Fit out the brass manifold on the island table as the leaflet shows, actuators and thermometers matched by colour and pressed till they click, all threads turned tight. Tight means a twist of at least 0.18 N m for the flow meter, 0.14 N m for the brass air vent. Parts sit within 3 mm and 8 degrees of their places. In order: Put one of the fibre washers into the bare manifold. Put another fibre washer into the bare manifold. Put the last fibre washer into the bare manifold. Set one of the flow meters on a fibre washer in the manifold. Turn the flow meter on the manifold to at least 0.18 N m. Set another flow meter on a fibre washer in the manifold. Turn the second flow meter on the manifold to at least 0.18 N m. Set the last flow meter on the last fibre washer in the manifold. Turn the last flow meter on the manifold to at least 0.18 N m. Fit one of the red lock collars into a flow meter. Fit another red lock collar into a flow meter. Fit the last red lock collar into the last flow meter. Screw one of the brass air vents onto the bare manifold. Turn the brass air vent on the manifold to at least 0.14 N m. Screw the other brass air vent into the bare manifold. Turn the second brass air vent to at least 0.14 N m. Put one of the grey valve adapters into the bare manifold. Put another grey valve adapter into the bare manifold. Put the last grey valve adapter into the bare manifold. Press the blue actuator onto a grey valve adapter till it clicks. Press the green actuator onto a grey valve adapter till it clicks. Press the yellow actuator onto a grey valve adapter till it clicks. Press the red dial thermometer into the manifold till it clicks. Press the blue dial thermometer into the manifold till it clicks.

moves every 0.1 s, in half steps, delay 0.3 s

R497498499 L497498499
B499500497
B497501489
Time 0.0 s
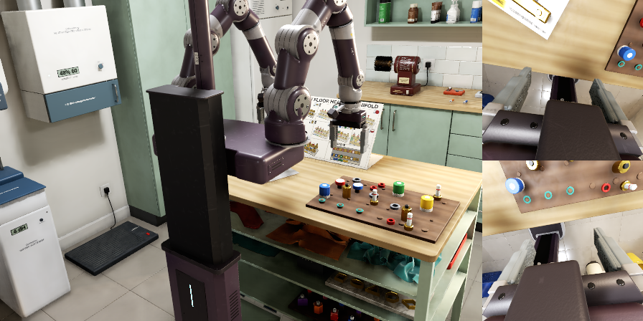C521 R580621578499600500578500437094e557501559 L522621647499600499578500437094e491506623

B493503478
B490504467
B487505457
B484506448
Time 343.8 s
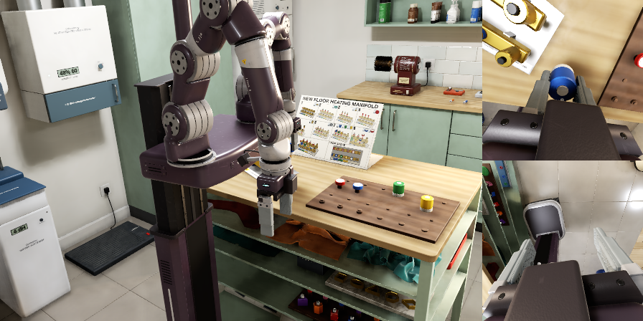C521 R512621465499600501451500413094e491500483 L537646661505600505582499443039e525522637

L439486587501470502500
L438492590501472502500
L438496590501472502500
L439500587501472502500
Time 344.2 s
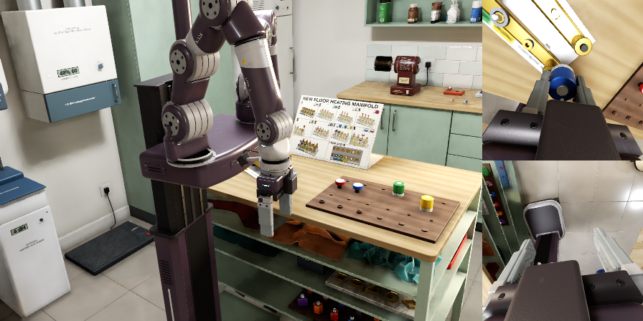C521 R512621465499600501451500413094e491500483 L524641680504600506592499462039e516523644

L439506587501472502500
L439512587501474502500
L439516587503474501500
L441518586503476501500
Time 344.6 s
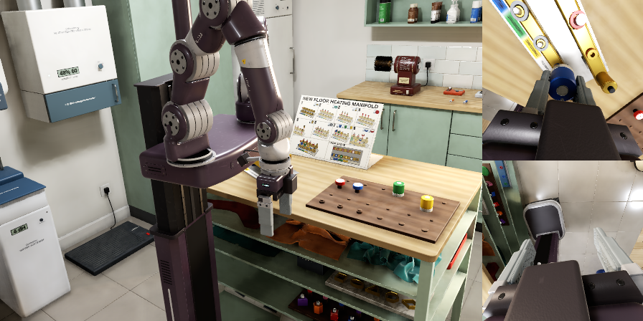C521 R512621465499600501451500413094e491500483 L512642699502600506598499482039e509529653

L441520586503478501500
L441520586504478502500
L441524584504480502500
L446528576503482501500
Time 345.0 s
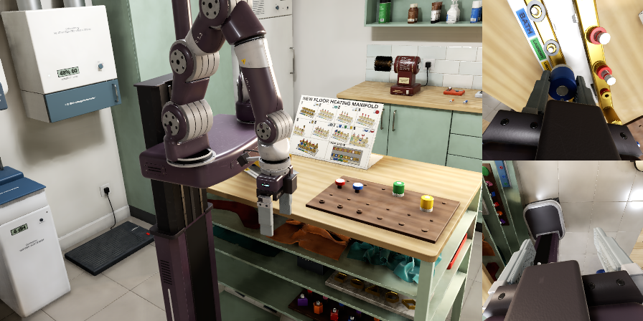C521 R512621465500600501451500413094e491500483 L499646718501600506600499499039e502542663

L461532555503488501500
L478532533503494501500
L490520514e494536506
Le498508504
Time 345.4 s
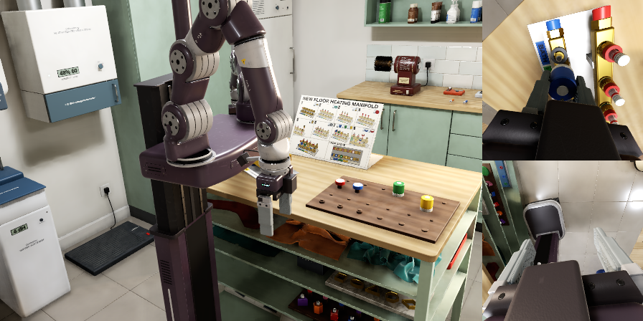C521 R511621465500600500451500413094e491500483 L488652734500600506599500512039e496562670

hold
hold
hold
hold
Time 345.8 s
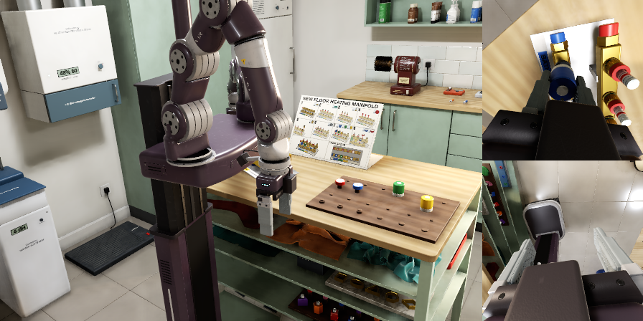C521 R511621465500600500451500413094e491500483 L487655736499600507599500513039e495566671

L503498498
L504496495
hold
hold
L501498497
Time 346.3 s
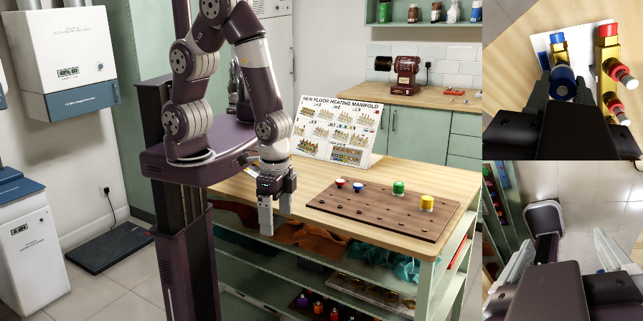C521 R511621465500600500451500413094e491500483 L487655736499600507599500513039e496566671

hold
L501500497
L501502497
L501504497
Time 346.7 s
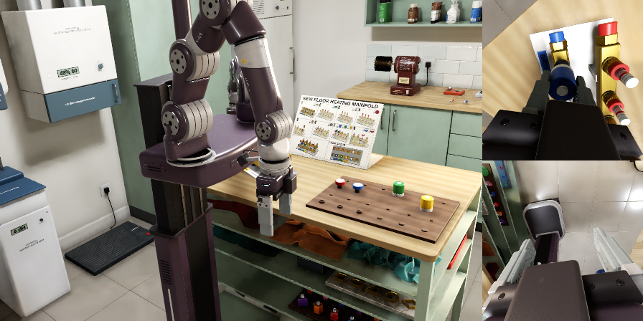C521 R511621465500600500451500413094e491500483 L487655736499600507599500513039e496566671

L499504498
L501504497
L501504497
L501504497
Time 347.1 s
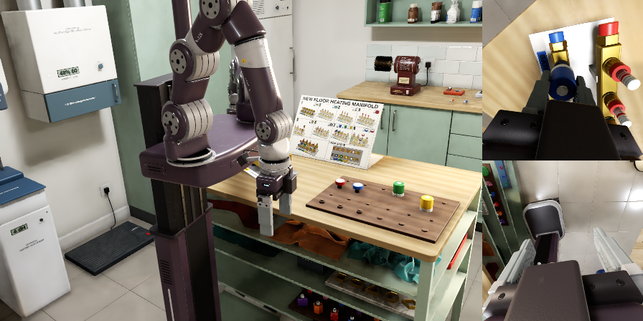C521 R512621465500600500451500413094e491500483 L487657736499600507599500513039e496567671

L501502497
L501502497
L501506497
L501508497
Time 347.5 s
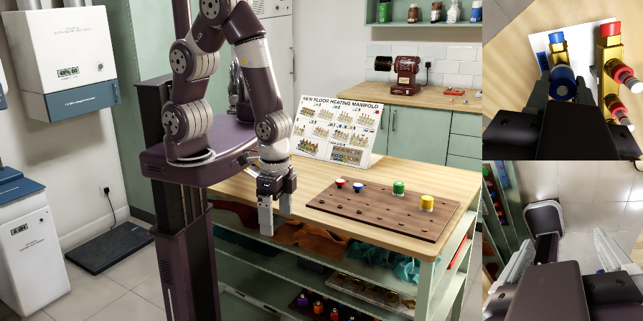C521 R512621465500600500451500413094e491500483 L487658736499600507599500513039e496569671

L501508497
L501506497
L501506497
L501504497
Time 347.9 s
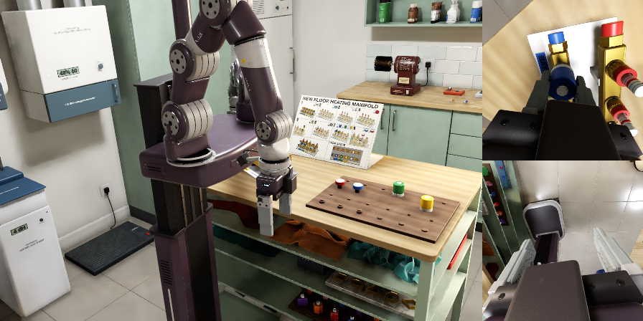C521 R511621465500600500451500413094e491500483 L487660736499600507599500513039e496571671

L501502497
hold
hold
L501506497
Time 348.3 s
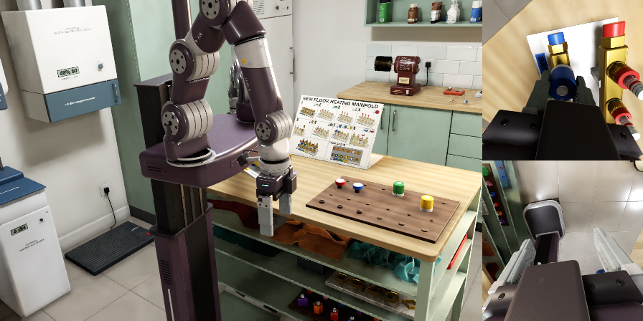C521 R512621465500600500451500413094e491500483 L487661736499600507599500513039e496572671

L501510497
L501514497
L501518497
L501520497
L501518497
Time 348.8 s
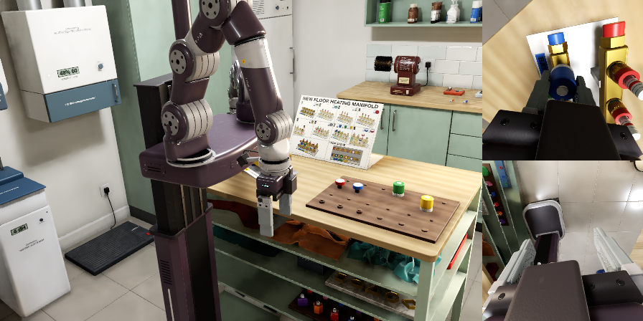C521 R511621464500600501451500413094e491500483 L487661736499600507599500513039e496573671

L501512497
L501504497
L501500497e500486507
L501496497e500486507
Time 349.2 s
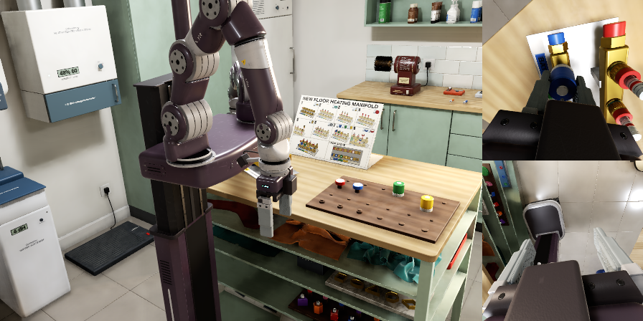C521 R511621464500600501451500413094e491500483 L487661736499600507599500513039e496573671

L501494497
hold
hold
L501496497500500500513
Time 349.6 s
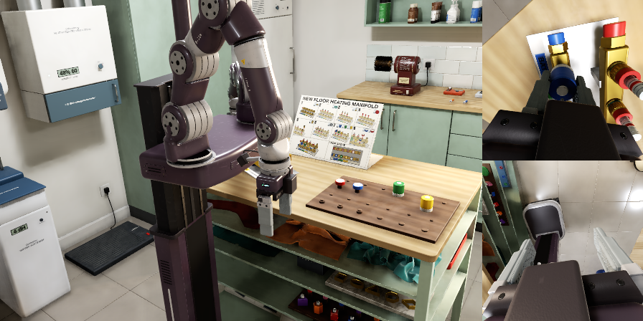C521 R512621465500600500451500413094e490500484 L487661736499600507599500513039e496570671

L501498497
L501498497
hold
hold
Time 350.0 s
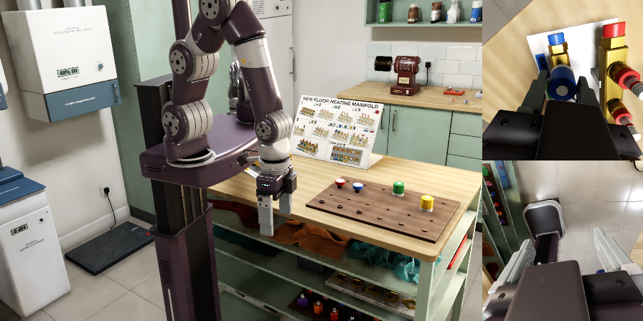C521 R512621465500600500451500413094e490500483 L487661736499600508599500513052e496570671

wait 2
L501476494500502500500
L506450491500504500500
L520428476498508501500
L536420456498514501503
